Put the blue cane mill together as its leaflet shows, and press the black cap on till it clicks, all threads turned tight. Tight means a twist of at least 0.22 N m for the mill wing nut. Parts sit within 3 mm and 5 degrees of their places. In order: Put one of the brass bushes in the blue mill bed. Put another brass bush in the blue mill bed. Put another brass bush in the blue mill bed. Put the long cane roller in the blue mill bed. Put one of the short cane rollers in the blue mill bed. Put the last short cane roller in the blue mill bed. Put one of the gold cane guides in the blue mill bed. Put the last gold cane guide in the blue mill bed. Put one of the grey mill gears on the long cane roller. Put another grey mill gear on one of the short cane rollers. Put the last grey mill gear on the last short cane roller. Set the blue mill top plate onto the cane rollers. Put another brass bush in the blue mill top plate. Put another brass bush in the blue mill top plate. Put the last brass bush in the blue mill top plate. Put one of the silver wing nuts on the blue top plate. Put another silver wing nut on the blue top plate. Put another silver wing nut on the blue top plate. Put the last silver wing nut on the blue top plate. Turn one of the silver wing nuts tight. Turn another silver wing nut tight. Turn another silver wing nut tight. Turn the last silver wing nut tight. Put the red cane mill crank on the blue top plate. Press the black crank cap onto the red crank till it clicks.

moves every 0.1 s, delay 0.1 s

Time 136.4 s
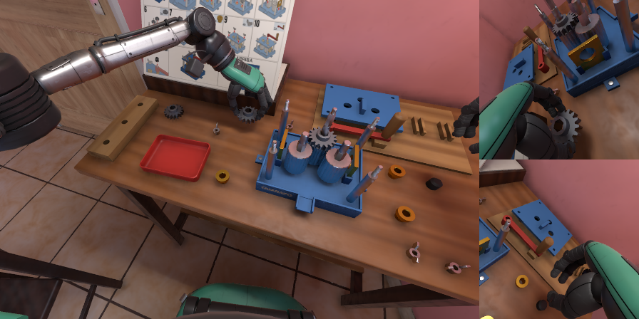C555 R596567306500600500507500600018t515530624i524564625m506563625r490540566l479539560e626539205 L504591354502600500402502518044t515485624i524426625m506425626r491459558l479460553e424541301 E506546

L508448491i499508499r499499498l500499499e498478501
L515450485500499500500e500478501
L523457476500498500500e501481501
L528463471500498500500e503483501
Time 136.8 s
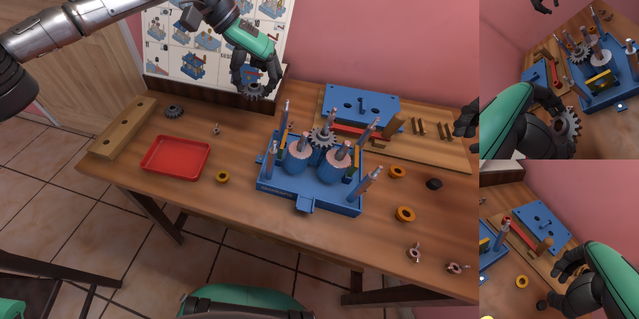C555 R596567306500600500507500600018t515530624i524564625m506563625r490540566l479539560e626539205 L508570350502600500401502517044t515485624i524426625m507425626r490458556l478458551e423531301 E506546

L532469468499498500500e506484501
L533472466499498500500e508484501
L535477464500497500500e511485502
L536480463e513486502
